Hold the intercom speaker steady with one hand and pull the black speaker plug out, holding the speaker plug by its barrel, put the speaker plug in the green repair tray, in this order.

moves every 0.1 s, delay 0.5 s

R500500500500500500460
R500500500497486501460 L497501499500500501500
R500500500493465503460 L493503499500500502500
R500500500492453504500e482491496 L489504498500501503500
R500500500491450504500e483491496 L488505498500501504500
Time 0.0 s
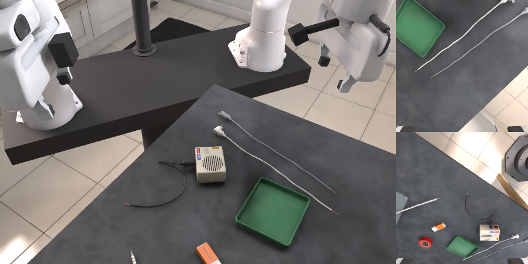C544 R450591360518598492501508600080e430531483 L566604393487599490488508599080e561520512

R500500500491450504464e482492496 L488507497501500505500
R499500500491450504500e482493496 L486507498501500505500
R500501500491450504500e483493496 L486507497500501505500
R501500501490451504500e484494497 L486507497500501506500
R505503502492460502500e488496499 L484509497500501506500
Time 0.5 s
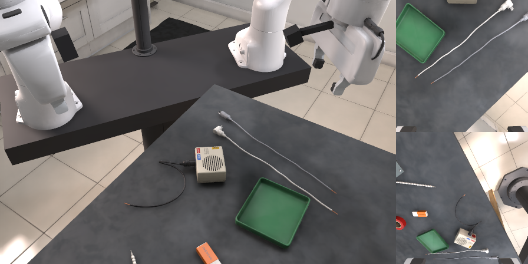C544 R450591360518598492440517578042e423527482 L562606392483598490488508599080e561520511

R511508506495473500500 L484510497500501506500
R515510509496481499500 L484510497500500506500
R516511510497484499500 L484510497500501505500
R516512509497484499500 L484511497500501505500
R516513509496484498500 L484511497500500506500
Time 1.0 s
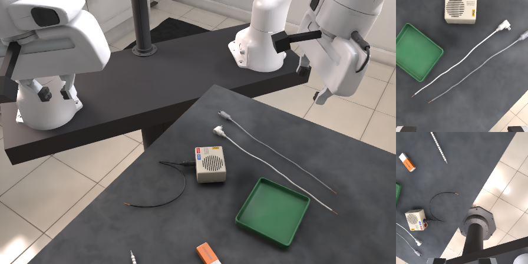C544 R450591360519598492402519495028e413524480 L554610391473596492489505599080e561521507

R516513510496484498500 L485512497500500506500
R516514509496483498500 L486512497500501505500
R516515508496483498500 L486512497500501505500
R516516509495484498500 L485512497501501506500
R516517510495484498500 L485512497500501506500
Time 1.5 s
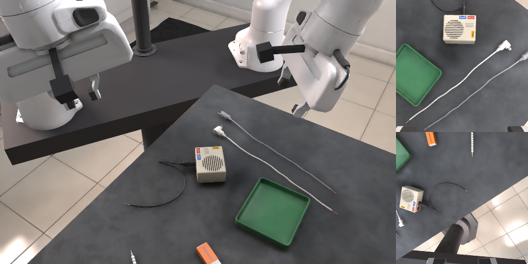C544 R459598365524597493410519461028e410523480 L545616389463592492489504599080e560522503

R516518510495483498500 L486512497500500505500
R516518509495483498500 L486512498500500505500
R516519509495484498500 L486513498500501505500
R516520509495484498500 L487514497500501505500
R516520510494484498500 L486513498500500505500
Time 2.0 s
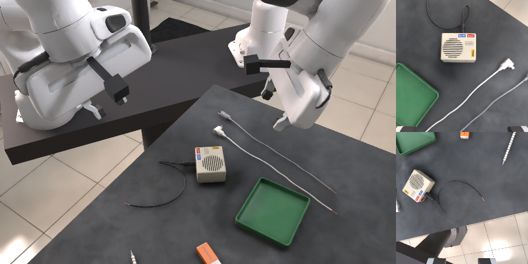C544 R469607371530595494431517430028e407522478 L536623387452588494491502600080e560525497

R516522509494484498500 L487513497500500504500
R516522509494484498500 L488513498500501504500
R516523509494484498500 L488512497500500504500
R516524510494484498500 L489512498500500504500
R516525509494484498500 L490511498500501504500
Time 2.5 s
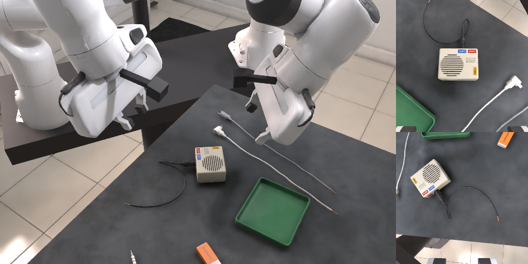C544 R477617375534594494454511412028e405520471 L529630386445583494491501600080e559527491

R516526509494484498500 L492511499500500504500
R516526509493485498500 L492509499500500503500
R515526509493485498500 L492508499500500503500
R511519507495489498500 L495506498
R505508504 L498503499
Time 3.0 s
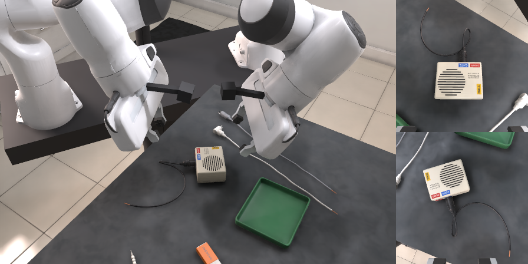C544 R486630380539592495485501401028e407519458 L523637384439579495493500600080e559531485

R501501501
hold
hold
R502504499 L499504499
R506510498 L497511498
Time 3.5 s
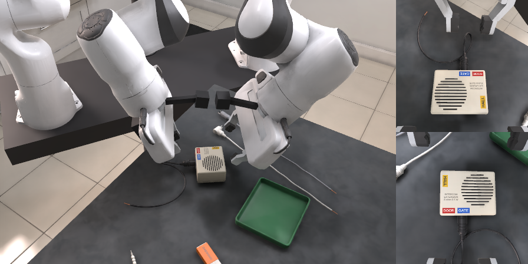C544 R492641384543590495507491401028e412521446 L519640384436577495492500600080e559533482

R508516498 L495517497
R508518499 L494518498
R507518499 L493516499
R506517499e506509476 L493515499
R504515500 L494513499
R503513500 L495511500
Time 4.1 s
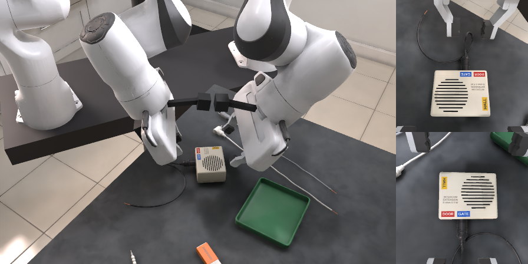C544 R494645384543590495507491401028e414523440 L518645383436577495492500600080e559535479

R504510500 L496509500
R503508499 L496508500
R501505499 L498505500
L499501500500500500500
hold
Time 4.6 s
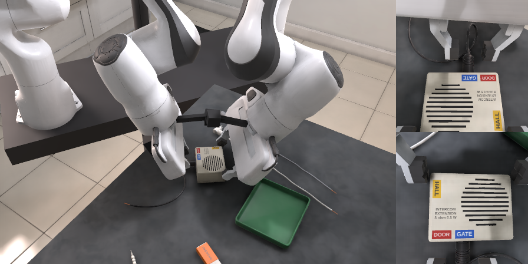C544 R497653383543590495507491401028e418527428 L515652382436577495492500600080e558538475

R500500500
L501500500500500500460
L501500500500500500460
L500500500500500500460
L500500500500500500460
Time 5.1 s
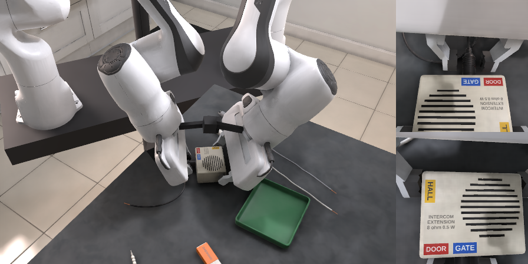C544 R498656383543590495507491401028e419529426 L514654382436577495493500600080e558539474

L500500500500500500490
L500500500500500500490
L500500500500500500490
hold
hold
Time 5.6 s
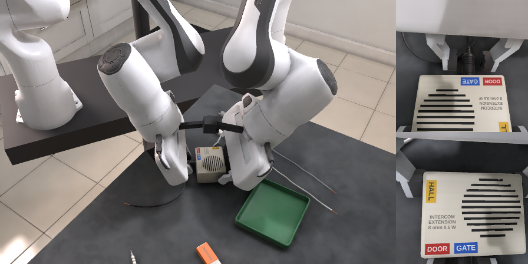C544 R498656383543590495507491401028e419529426 L514655382436577495493500600076e558539474

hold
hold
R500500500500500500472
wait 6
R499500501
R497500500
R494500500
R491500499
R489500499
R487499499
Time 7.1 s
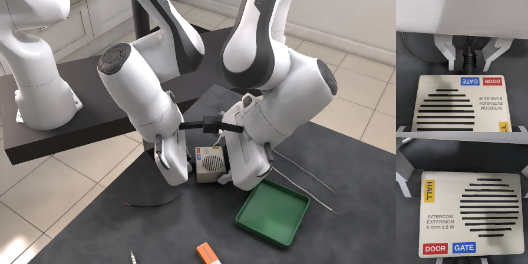C544 R498656383543590495506491401013e419529426 L514655383436577496493500600076e558539474

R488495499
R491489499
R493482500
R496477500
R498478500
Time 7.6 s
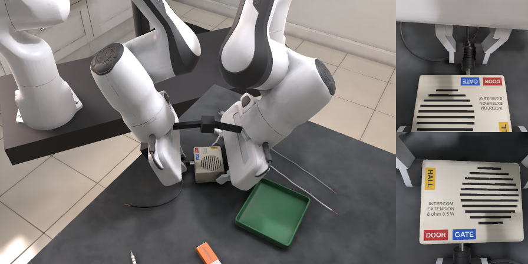C544 R493655383543590495507491401013e416528426 L514655382436577495493500600076e558539474

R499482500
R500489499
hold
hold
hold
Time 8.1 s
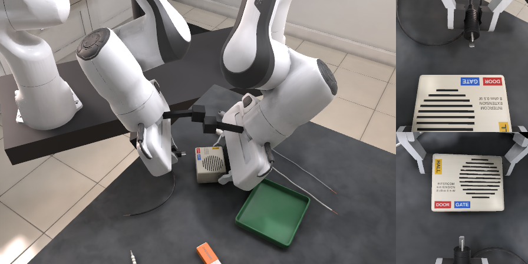C544 R490646383543590495507491401013e413523439 L514655382436577495493500600076e558540473

R500500500 L500500500500500500510
hold
hold
hold
R502499499 L501498500
R509493495499502501500 L505490500
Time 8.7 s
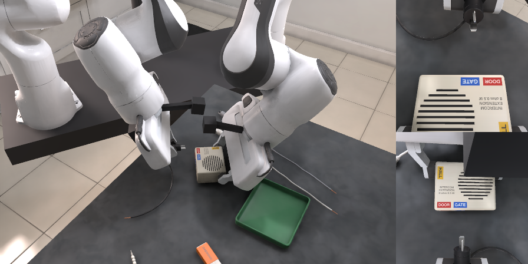C544 R490643383543590495507491401013e412522443 L514655383436577495493500600076e558539474

R518487490498504502500 L510480501
R525484486497505502500 L516470502
R531484482498507501500 L520466504
R537485479498508501500 L529466509
R540488478499508501500 L537469514
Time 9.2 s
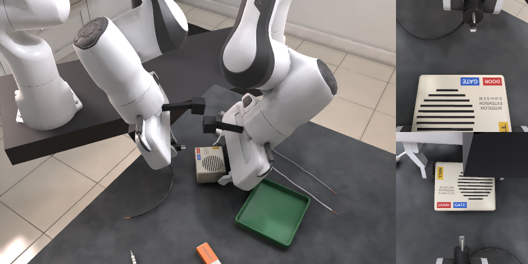C544 R491643382543590495506491401013e412522443 L514654383436577495493500600080e558539475

R541494477500508500500 L543473517
R541500476502508500500 L542478519
R541506477503507500500 L537483518
R540511478504507500500 L529486514
R537516479505507499500 L516492508
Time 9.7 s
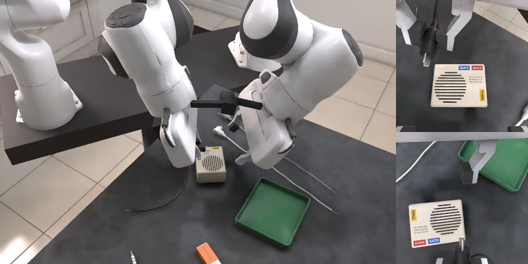C544 R507634373537592486494487401013e415525434 L526637386436577495492500600080e561529487

R534518482505506499500 L505498503
R528518485504505500500
R521515489504503500500
R511509494502502499500
R503503498
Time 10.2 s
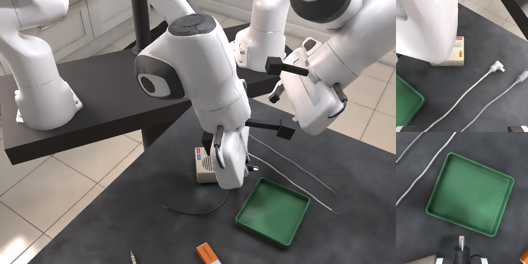C544 R529637360533593486479493402013e428536419 L545627394436577495492501600080e564524498

hold
hold
hold
R500502500
R502509500
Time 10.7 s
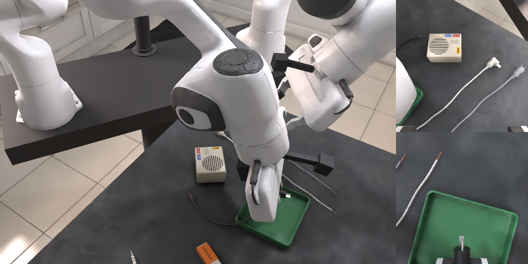C544 R540644354533594490472500404013e435545413 L546627395436577495493500600080e564524498

R504516500
R504519500
R504516500
R503514500
R503513499
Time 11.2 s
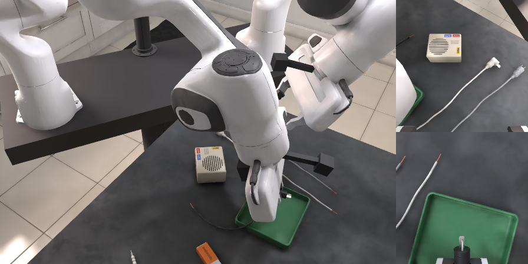C544 R540644354533594490472500404013e436546413 L546627395436577495493500600080e564524498

R502510499
R501507500
hold
R501501500
hold
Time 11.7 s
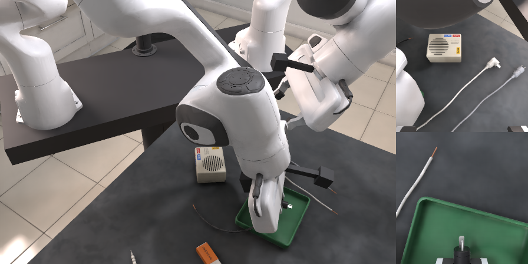C544 R542654354533594490472500404013e439551410 L545627395436577495493500600080e564524498

hold
R500500500500500500515
hold
hold
hold
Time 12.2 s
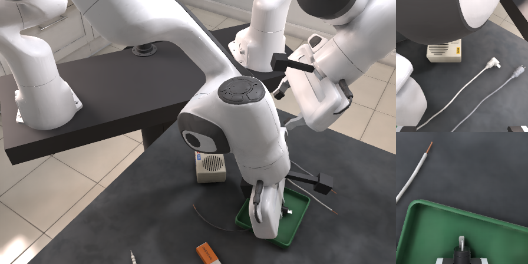C544 R543656354533594490472500404013e440552410 L546627395436577495493500600080e564524498

hold
hold
R499498500
R498492501
R497484501
R495476501499500500500
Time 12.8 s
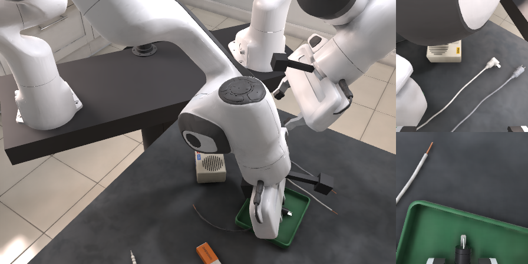C544 R543656354533594490472500404028e440552410 L546627395436577495493500600080e564524498

R493471501497500499500
R492464501494501498500
R492462502491502498500
R493463501490501497500
R494469501491501497500
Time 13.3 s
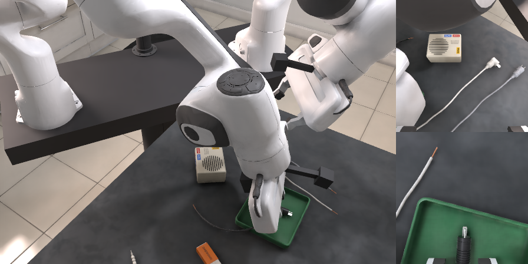C544 R541648354533594489472498404028e438548412 L546627395436577495493500600080e564524498

R496482500495501499500
hold
hold
hold
hold
